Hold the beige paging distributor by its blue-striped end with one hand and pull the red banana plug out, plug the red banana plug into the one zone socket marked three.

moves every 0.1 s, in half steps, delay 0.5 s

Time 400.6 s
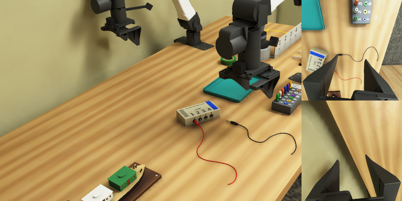C530 R469638594502600502564500423075 L565639480502600502564500423075

hold
R508500489499500501500 L497500497501504504500
R519500469494502503500 L490500493502512510497
R536500443490504507500 L480500489503520517500
R550498420486506509500 L473498485502524521500
R560496407485506510500 L470498482503524523500
R561498403483506512500 L469498481503524525495
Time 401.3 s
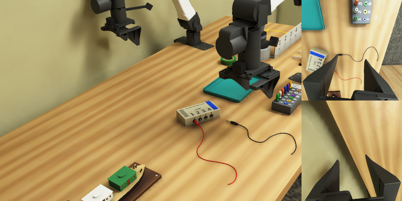C530 R470638593502600501564500423075 L565639480501600502564501423075

R561500406483506512500 L469500481505524524500
R561502406482506510500 L469502481503526523500
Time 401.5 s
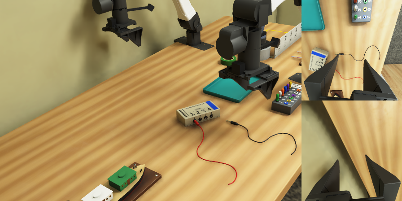C530 R473638588500600499563499422075 L563640479496600503558505419072

R561504406482506510500 L469502481503526523500
R563506407483506512500 L470504482503524523496
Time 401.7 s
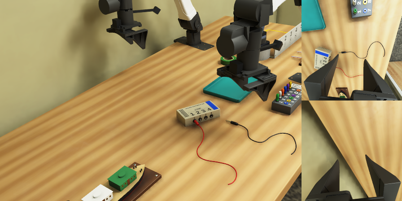C530 R478638579497600493562497421075 L560639478489599505551510414072

R563510407485508510500 L470504482505524524500
R561514406485508510500 L470506482503526523500
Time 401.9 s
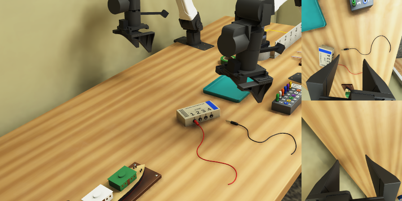C530 R484638570493599488560495420075 L557639476481598508543515411067

R560512405485506510500 L470506482503526523500
R560510405485506510500 L472506483503524523496
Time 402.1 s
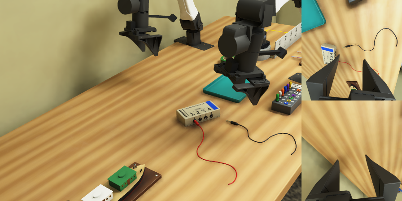C530 R488638563490598483559492420075 L555639475477597510536518408067

R560510407485506510500 L473506482505524524500
R560512410483506512500 L473506482505524524500
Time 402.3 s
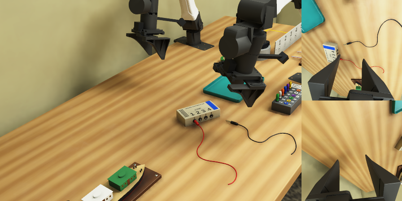C530 R496639551485596477557489419075 L551640473469594515524523406063

R560512410483506512500 L473506482503526523500
R557514410483506512500 L473508485503526523496
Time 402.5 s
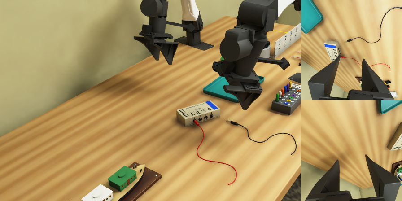C530 R502640542481594472556487418075 L549640471463591519513525404063

R557516407483506512500 L473508485504526521500
R557520410485506510500 L474508486506524523500
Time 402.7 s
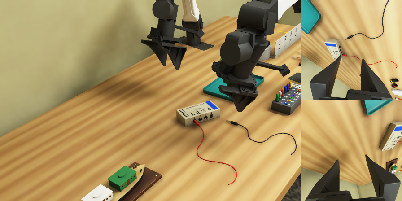C530 R506641535478592469555485418075 L547641471459589522506527404059

R556520414485506510500 L477508486506524523500
R551520424486506509500 L479508488505524524500
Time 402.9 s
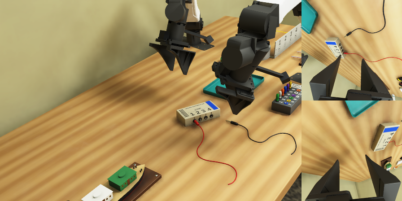C530 R513642525473589463554482418075 L543641468453584528493528404059

R540516439489504509500 L482508490503522520500
R528512454492502506500 L487506493502518516497
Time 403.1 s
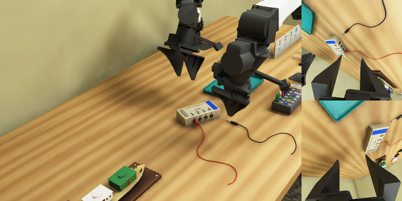C530 R518643516469585458553479418075 L541642467450580533483528406055

R518508476 L493504496502512510500
R508506491
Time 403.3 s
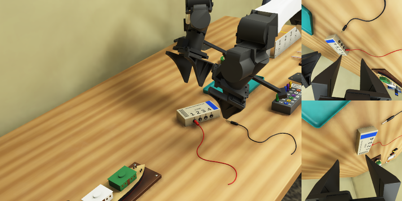C530 R523645509466583456552477418075 L539642466448576538475528407055

R501506499500502500500
R501506499
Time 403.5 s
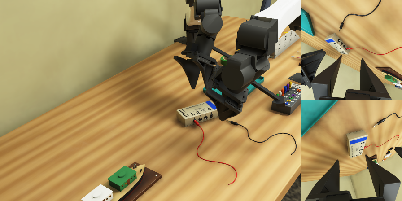C530 R528646500462579452551474418075 L537643465445571544464527411055

hold
hold
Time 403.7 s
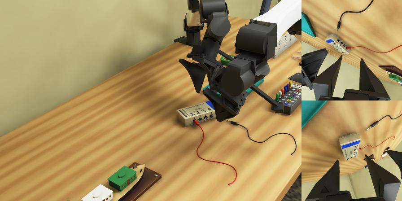C530 R530647498461577450551473418075 L536643464445569547458526413052

R499504499
R504516499503502500500
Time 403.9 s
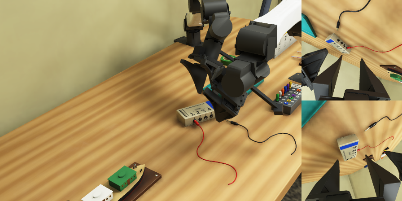C530 R530647497461577450551473418075 L536643464445569547458526413052

R508530497504502501500
R507542496504502501500
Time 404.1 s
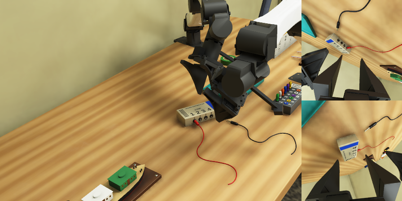C530 R530647497461577450551473418075 L536643464444569547458526413052

R507548496506502500500
R508546494506502500500
R508540494
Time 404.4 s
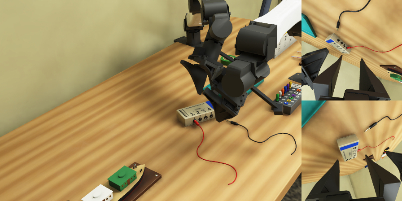C530 R530648497461578451551473418075 L536643464444569547458525413052

R507530496503502500500
R501520499503502500500
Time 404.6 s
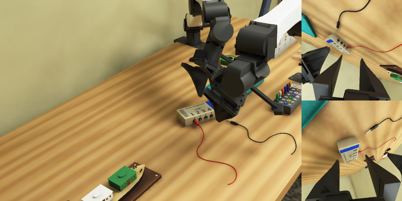C530 R531651497460578452550475417075 L536643464444569547458526413052

R496514510506498503500
R495510526513494507500
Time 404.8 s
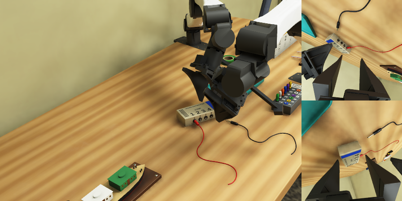C530 R532656496460579454549476417075 L536643464444569547458526413052

R492508534517488511500
R486508537519484513500
